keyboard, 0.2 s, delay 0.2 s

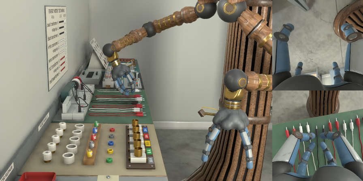R -25 501 1897, 47 88 -8, -72 33 -62, 32, tips 0 -26 179, 26 0 179, 0 26 179, -26 0 179. L 363 525 1113, 0 100 0, -47 0 88, 195, tips 0 110 179, 110 0 179, 0 -110 179, -110 0 179. Base. Camera 576, 1 25 97, 100 -3 0

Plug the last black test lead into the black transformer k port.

R> d13 f9 s1 k1 e3 l5
